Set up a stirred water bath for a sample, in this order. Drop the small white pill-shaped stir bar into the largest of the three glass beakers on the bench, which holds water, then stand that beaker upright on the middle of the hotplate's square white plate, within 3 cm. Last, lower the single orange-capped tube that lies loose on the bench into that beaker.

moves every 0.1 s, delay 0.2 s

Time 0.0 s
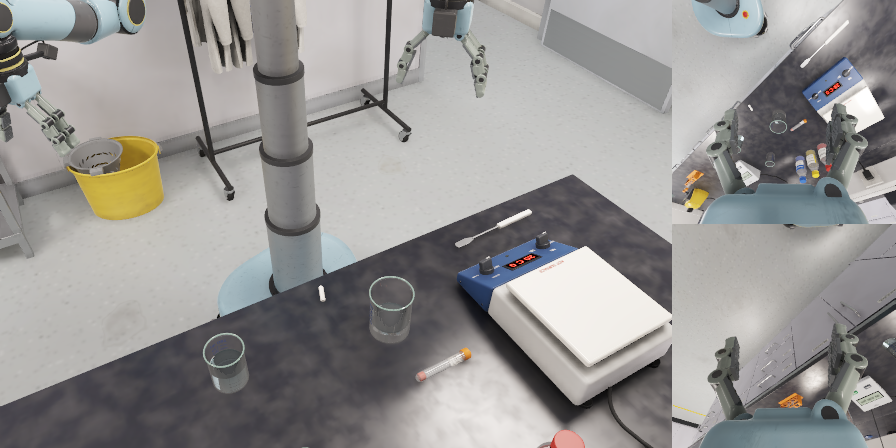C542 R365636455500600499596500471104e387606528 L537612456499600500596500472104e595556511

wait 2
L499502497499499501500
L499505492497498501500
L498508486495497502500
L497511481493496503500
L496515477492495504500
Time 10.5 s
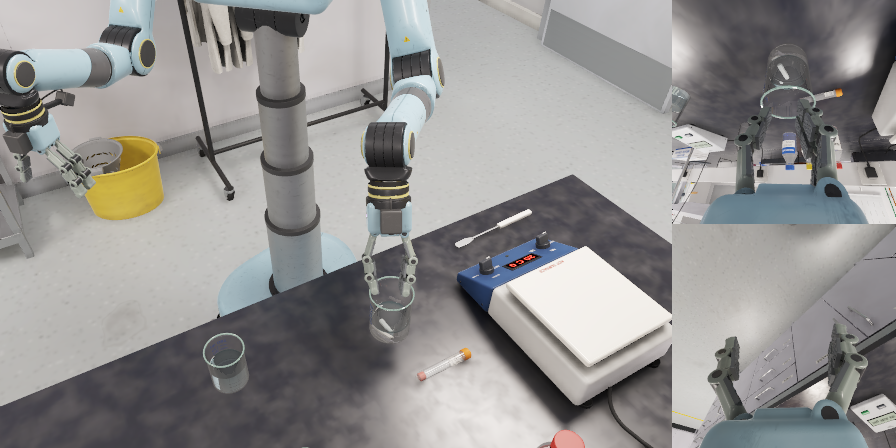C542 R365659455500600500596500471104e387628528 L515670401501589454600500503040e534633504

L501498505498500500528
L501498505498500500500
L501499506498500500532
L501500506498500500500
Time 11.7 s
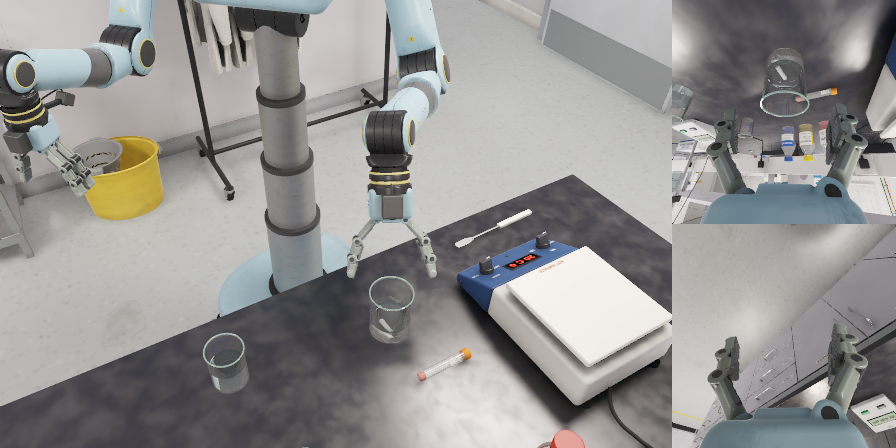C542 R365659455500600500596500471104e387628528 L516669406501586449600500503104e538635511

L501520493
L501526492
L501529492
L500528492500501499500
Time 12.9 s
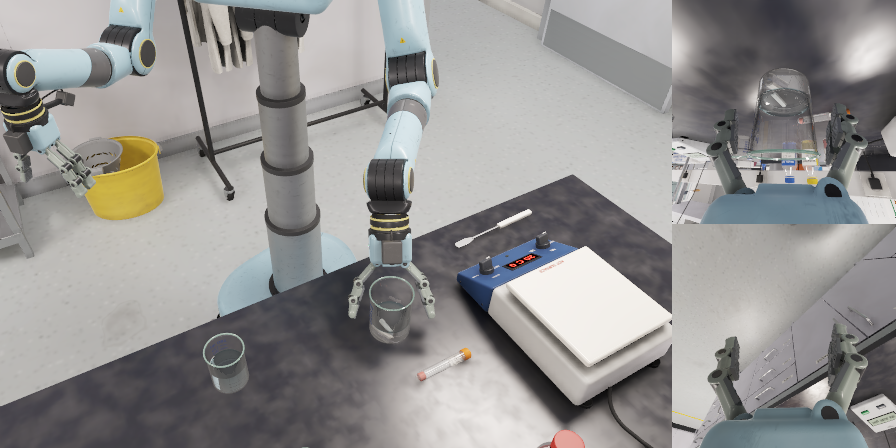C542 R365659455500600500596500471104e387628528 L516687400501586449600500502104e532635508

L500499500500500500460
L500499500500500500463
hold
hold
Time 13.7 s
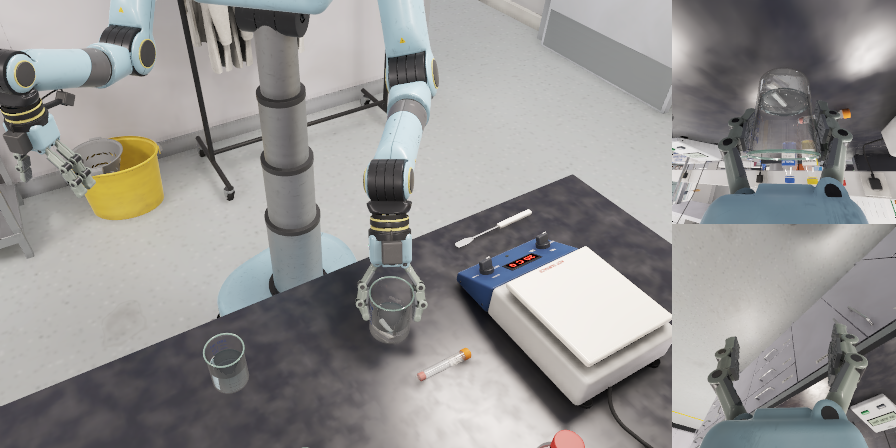C542 R365659455500600500596500471104e387628528 L516687400501586449600500502073e532635508

L500492501
L500482501500499500500
L500469500500498500500
L500460500500497500500
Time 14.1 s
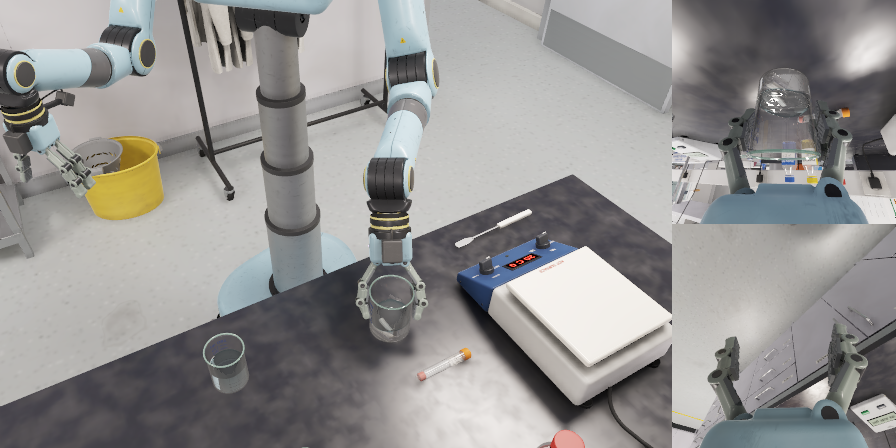C542 R365659455500600500596500471104e387628528 L516686400501586449600500502073e532635508

L502451499500495500500
L506446499500492500500
L519448497500489500500
L534457496500487500500
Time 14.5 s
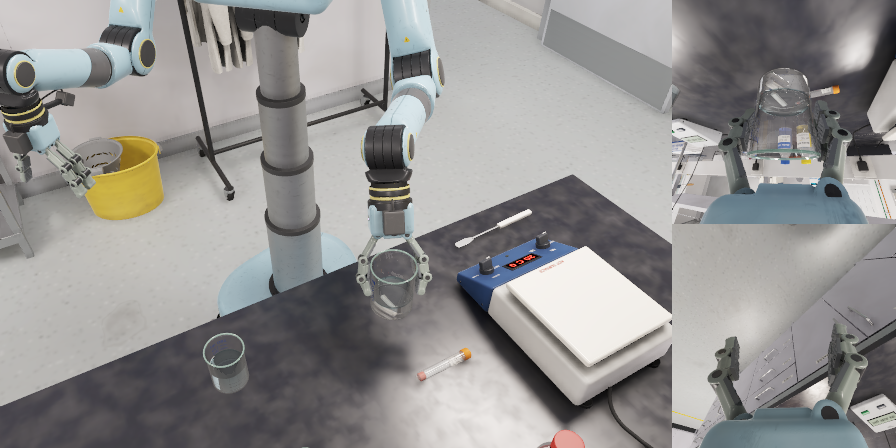C542 R365659455500600500596500471104e387628528 L517669400504586449600500508073e535634506

L548472495500486500500
R501499500 L557486495500485500500
L560495496500484500500
L560498496499484499500
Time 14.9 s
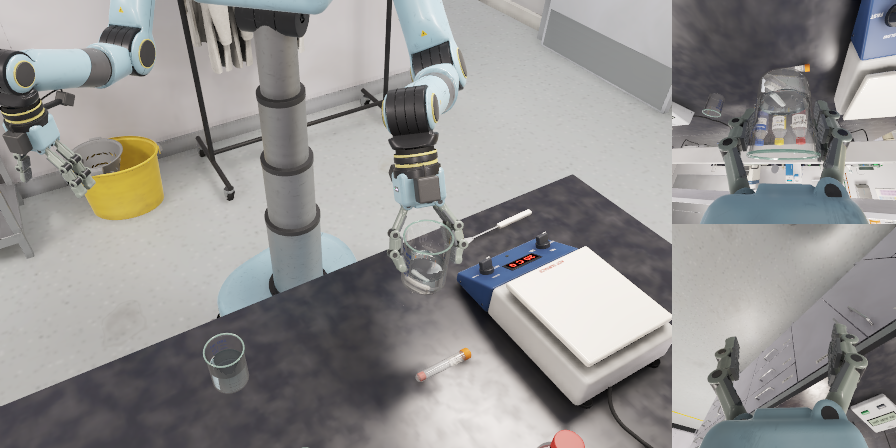C542 R365659455500600500596500471104e387628528 L535654398514586451596500529073e548627500

L560498496499485499500
L560499496500485499500
L560498496500485500500
L559498496500485499500
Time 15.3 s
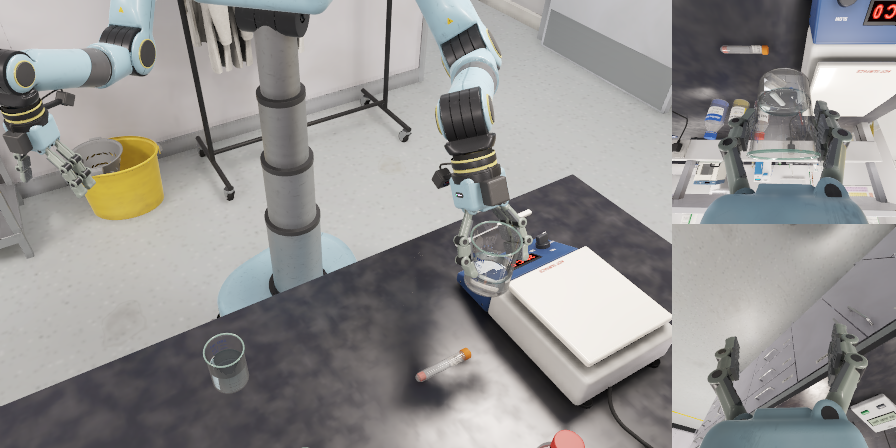C542 R365659455500600499596500471104e387628528 L560654396525586456587500549073e561619499

L559498496500486499500
L557499496500486499500
L549503497499488500500
L539508497499490499500
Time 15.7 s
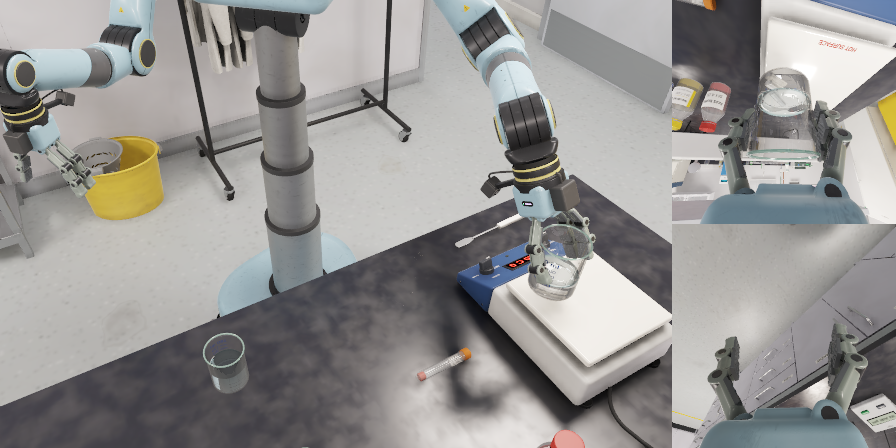C542 R365659455500600499596500471104e387628528 L581654394533586461577500564073e566613497

L524514499500494499500
L509516500
L501511501
hold
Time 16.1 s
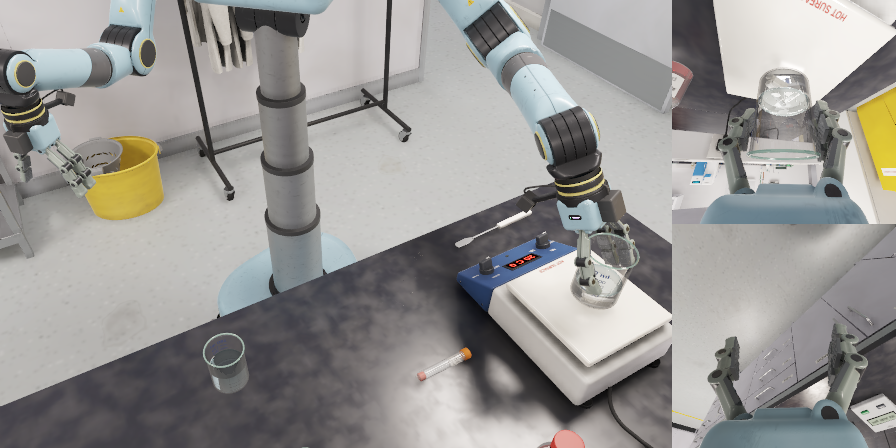C542 R366659455500600499596500471104e387628528 L596658393537586465568500573073e567609493

L499499501500500500500
hold
hold
L499499500
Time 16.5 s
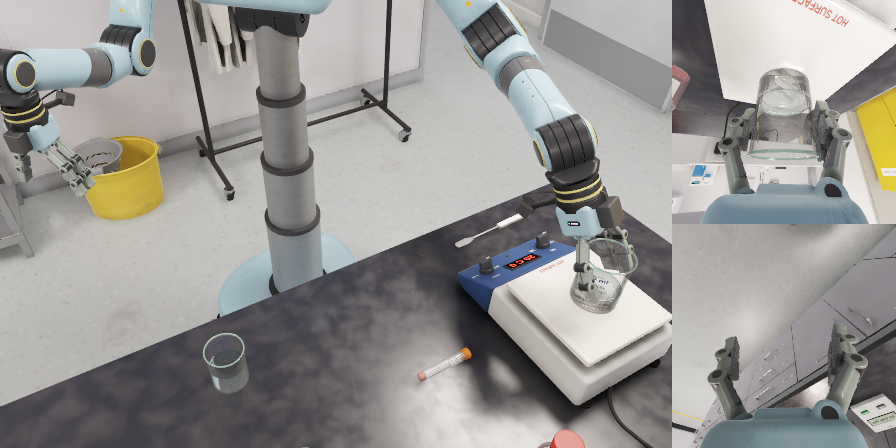C542 R366659455500600500596500471104e387628528 L596660394537586465568500573073e566610493

hold
L499498500
hold
hold
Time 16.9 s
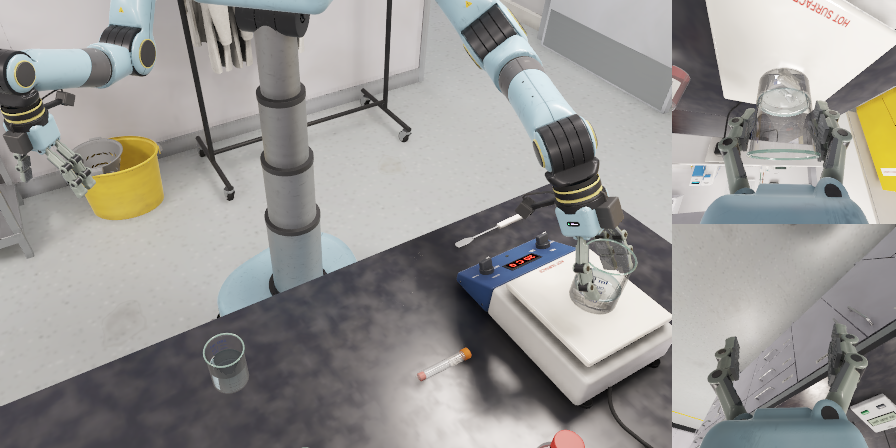C542 R365659455500600500596500471104e387628528 L596660393537586465568500573073e566610493

hold
L499500501
L499503501
L500505501
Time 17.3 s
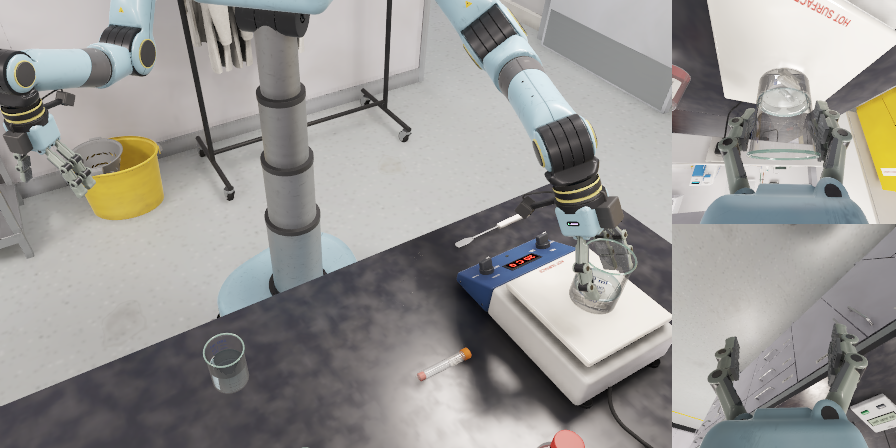C542 R365659455500600500596500471104e387628528 L595660393537586465568500573073e566610493

L500505501
L500504500
L500504500
L500505501
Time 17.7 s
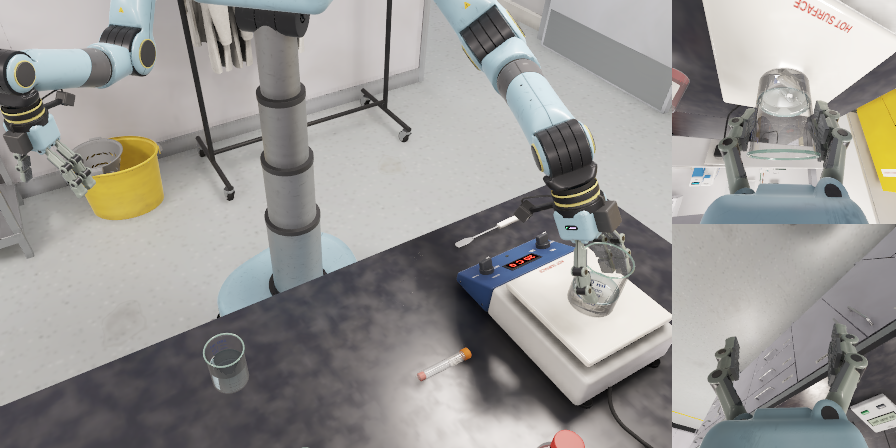C542 R366659455500600500596500471104e387628528 L595663393537586465568500573073e565610493

L500499501
hold
hold
L500499500
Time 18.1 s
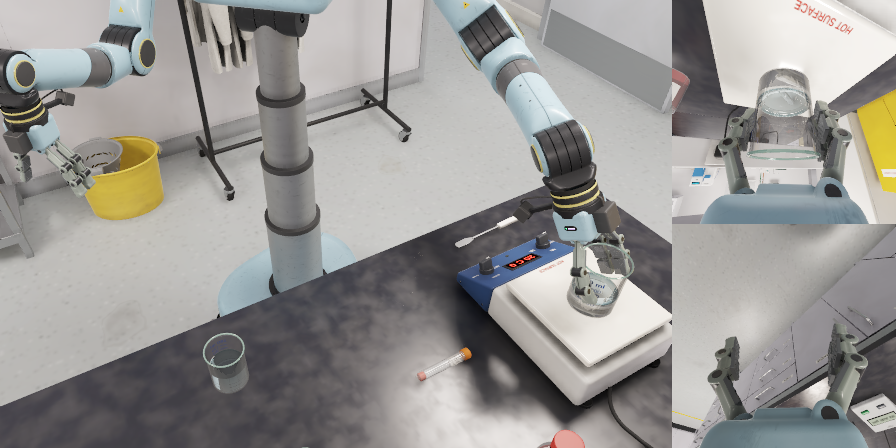C542 R365659455500600500596500471104e387628528 L595663393537586465568500573073e565610493

hold
hold
L500500501500500500525
hold
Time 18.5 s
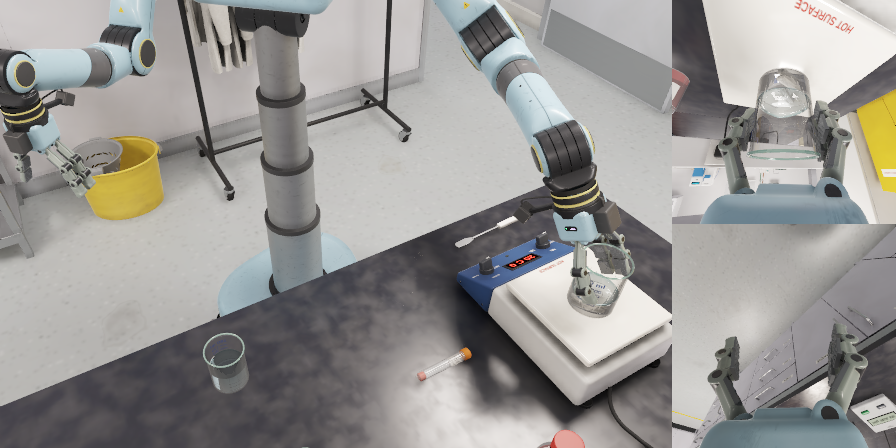C542 R365659455500600500596500471104e387628528 L595663393537586465569500573073e565610493

hold
L500499500
hold
hold
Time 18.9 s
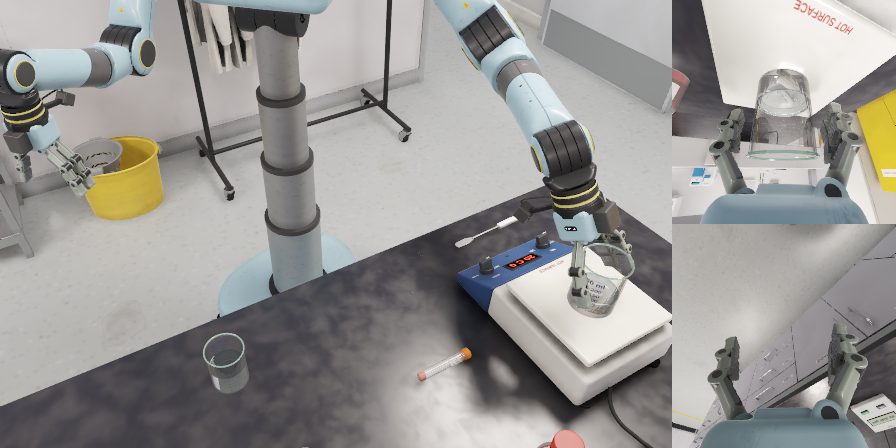C542 R365659455500600500596500471104e387628528 L595663394537586465569500573102e565610493

hold
hold
hold
hold
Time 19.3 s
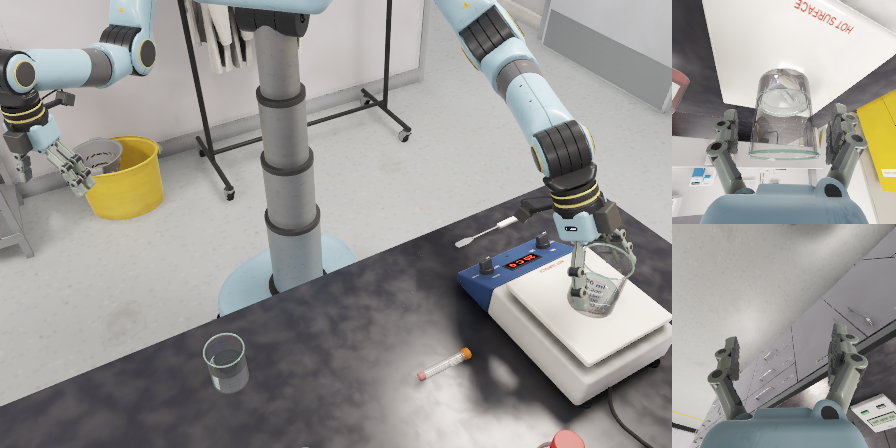C542 R365659455500600500596500471104e387628528 L595663393537586465569500573104e565610493

L501499501
hold
hold
hold
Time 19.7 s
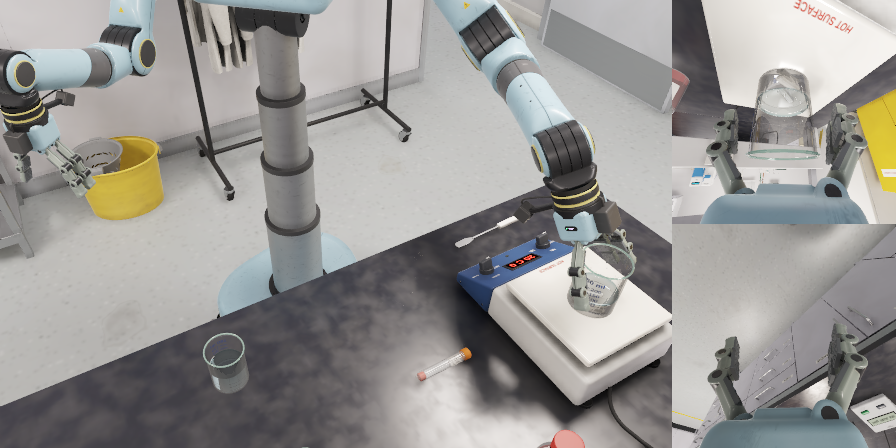C542 R365659455500600500596500471104e387628528 L596663394537586465568500573104e565610493

L497492503
L493483506
L489472510
L485465513500499501493
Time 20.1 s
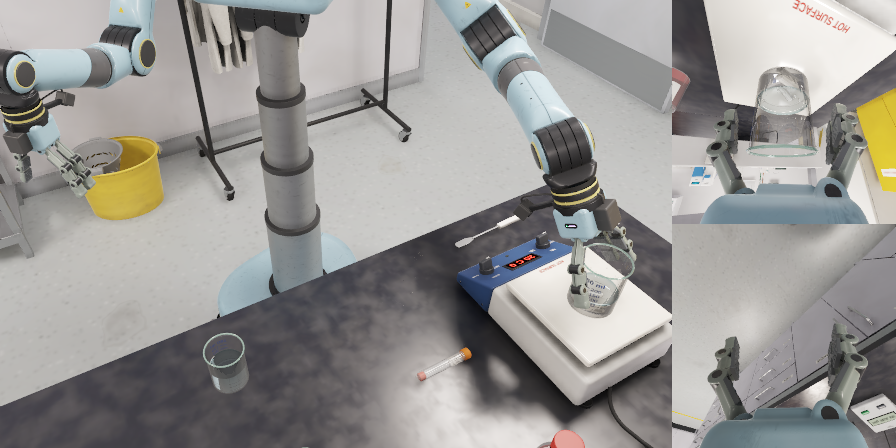C542 R365659455500600500596500471104e387628528 L594659395537586465569500573104e567610495

L475462514498494503500
L465467513496488506479
L458485508494482510500
L456502502493478513483
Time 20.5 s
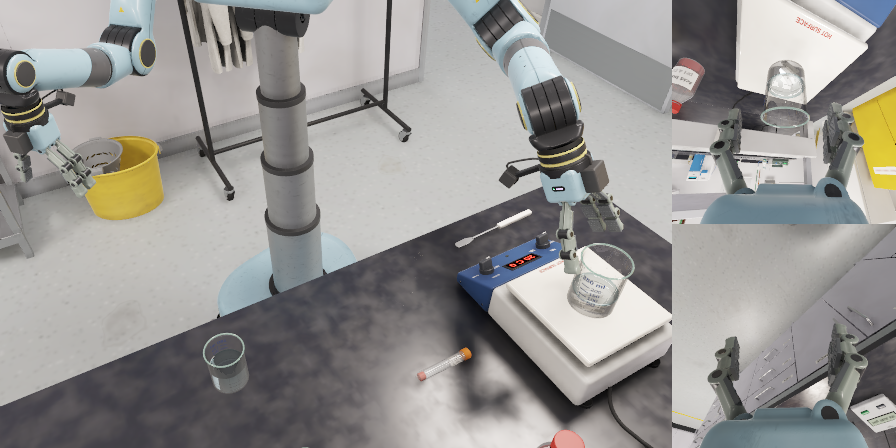C542 R366659455500600500596500471104e387628528 L587647399537586465565503576093e572608498

L455513499493476514500
L456514498492475514481
L456514499492475514500
L457514499491475514481
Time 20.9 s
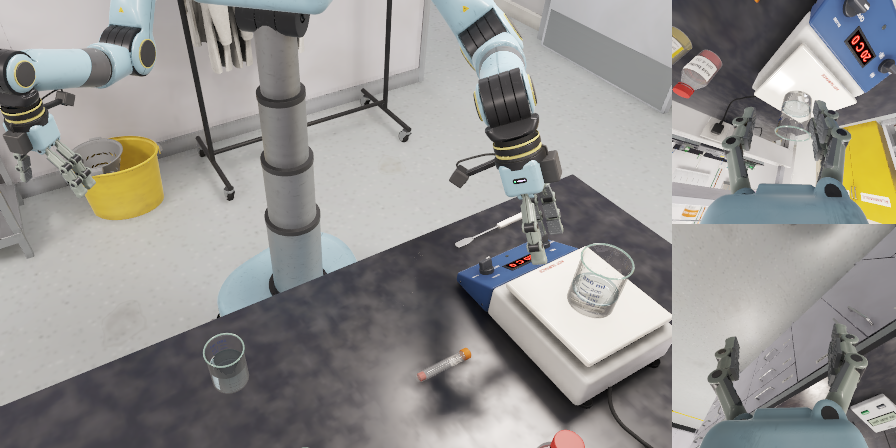C542 R365659455500600500596500471104e387628528 L569648400532589467536520591069e565613497

L458517498491475514500
L460521496492475514483
L465529494492476513500
L471538491492477513495
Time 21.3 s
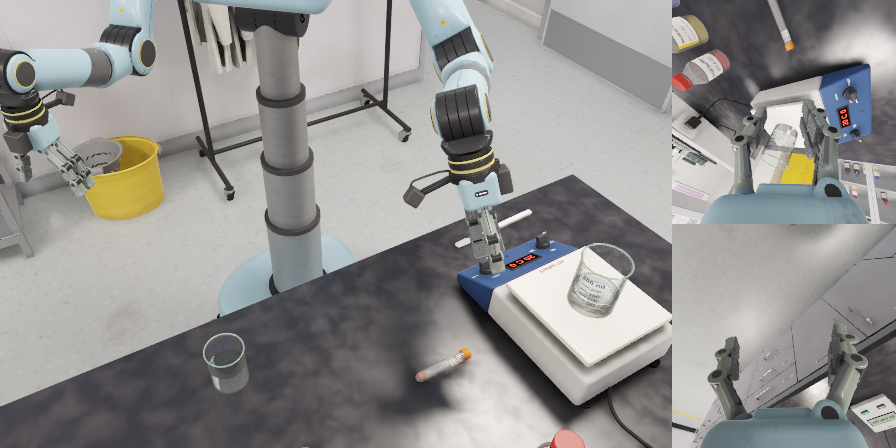C542 R365659455500600500596500471104e387628528 L551654399526591467497535594044e553620495

L486549489493481511500
L499554487495486508500
L507552487497491505500
L508544487498495503500
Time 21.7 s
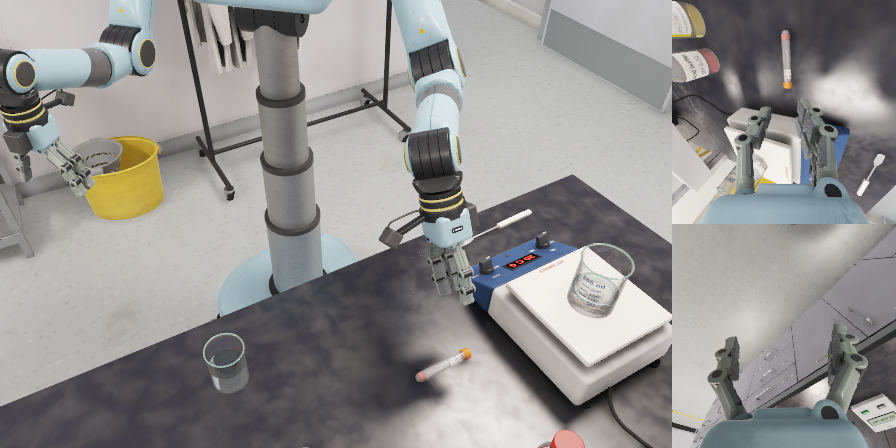C542 R365659455500600499596500471104e387628528 L542674394521592465461540583035e540626493

L508533489498498501500
L506522492
L504511496
hold
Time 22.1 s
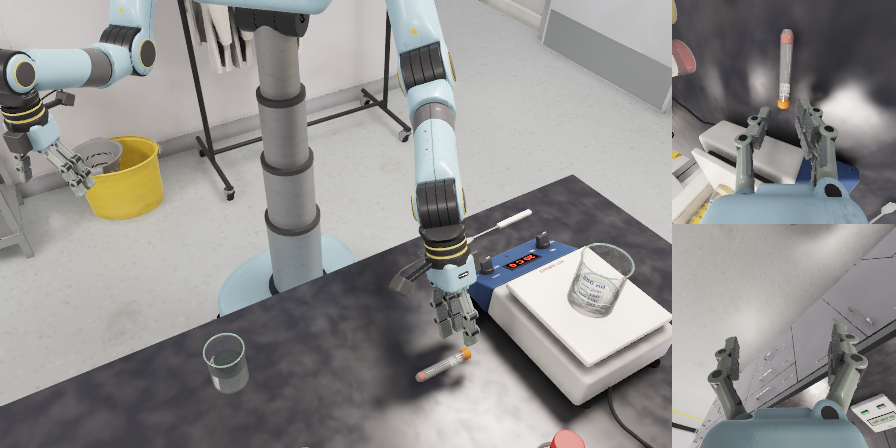C542 R365659455500600499596500471104e387628528 L544688389520592465455540580035e536624490

hold
hold
hold
hold
